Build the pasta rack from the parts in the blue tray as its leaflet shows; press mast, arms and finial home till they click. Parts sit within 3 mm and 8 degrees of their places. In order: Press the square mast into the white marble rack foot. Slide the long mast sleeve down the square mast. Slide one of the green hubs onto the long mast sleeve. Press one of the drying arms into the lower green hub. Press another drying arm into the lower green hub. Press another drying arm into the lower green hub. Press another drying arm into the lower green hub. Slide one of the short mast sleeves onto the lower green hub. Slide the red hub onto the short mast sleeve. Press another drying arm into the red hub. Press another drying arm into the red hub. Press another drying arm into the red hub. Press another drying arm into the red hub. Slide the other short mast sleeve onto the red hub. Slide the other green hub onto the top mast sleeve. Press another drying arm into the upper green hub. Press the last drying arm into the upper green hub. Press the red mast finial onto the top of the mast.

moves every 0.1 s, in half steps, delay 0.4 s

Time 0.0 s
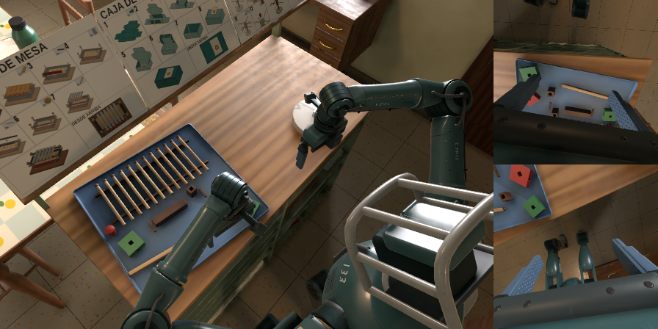C557 R561699391500600500579500562110e634655405 L503716342500600500423500437110e469678278

hold
R500494500 L500494500
R500480500e500482500 L500480500e500482500
R500462500e500464500 L500464500e500464500
R500452500e500454500 L500452500e500452500
R500452500e500454500 L500452500e500454500
R500458500e500456500 L500458500e500456500
R500472500e502464502 L500472500e498466500
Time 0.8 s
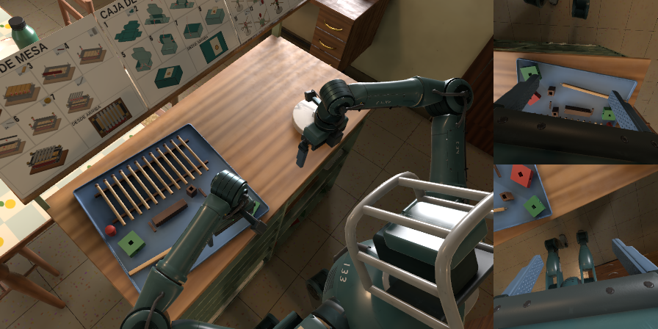C557 R561697391500600500579500562110e634654405 L503714342500600500423500437110e469676278

hold
hold
hold
hold
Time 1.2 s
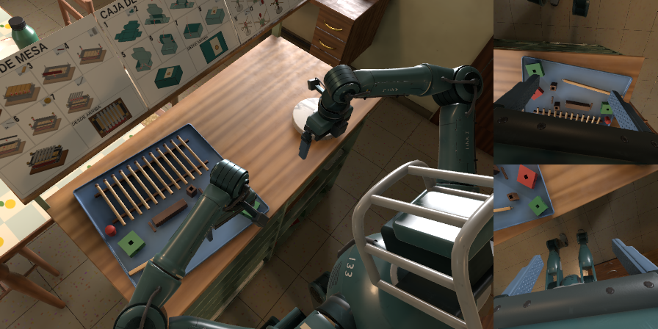C557 R561686391500600500578500562110e634644405 L503703342500600500423500437110e469667278

hold
B501499499
B504495493
B510489485
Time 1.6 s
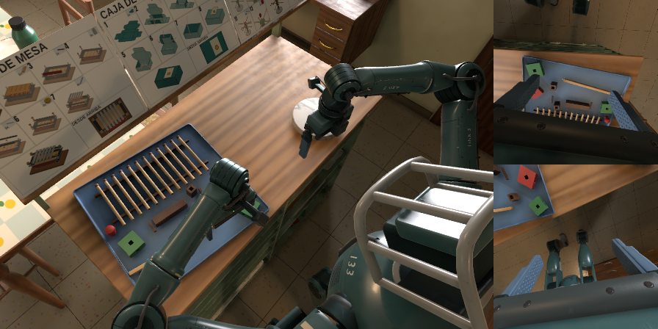C557 R561686392500600500579500562110e634642405 L503703342500600500423500437110e468665278

B516481476
B521475468
B525470461
B528466456
B530463453
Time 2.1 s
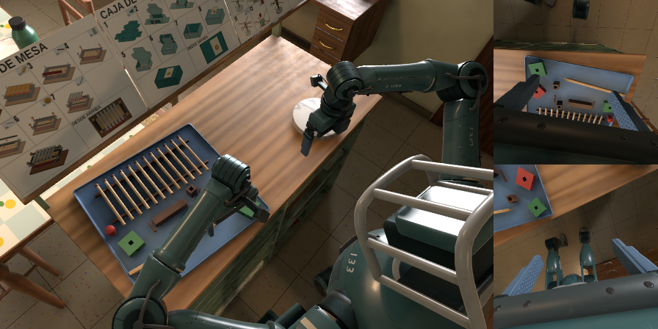C557 R563685394500600500580500560110e636642407 L504703345500600501421501438110e469665283

B531462452
B530463453
B528466456
B525470460
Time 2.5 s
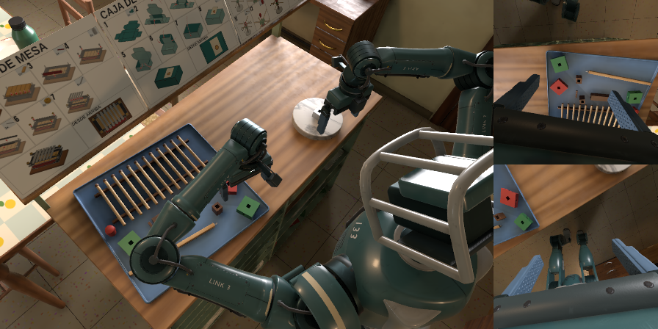C557 R578686412500600500586500552110e652642417 L514703370500600501415501447110e472665311

B522474466
B517480474
B512487483
B505494492
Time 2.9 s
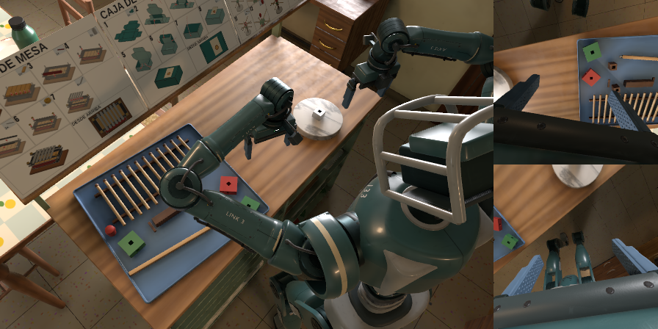C557 R599686433500600500592500540110e673642428 L530703400500600500409500459110e480665347

hold
R498498498 B500500499
B502499498
B503497496
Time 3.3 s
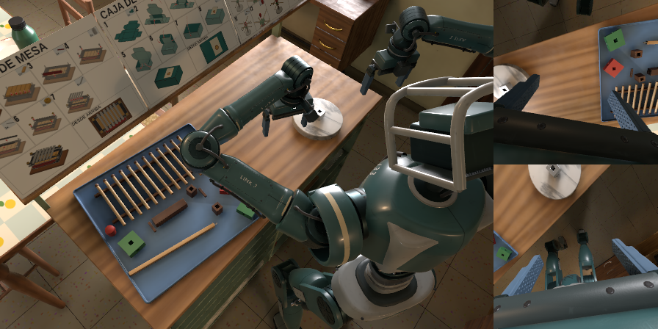C557 R613686444500600499595500532110e686642432 L541703417500600500406500466110e487665368

B503496495
B504495494
B505495494
B505494493
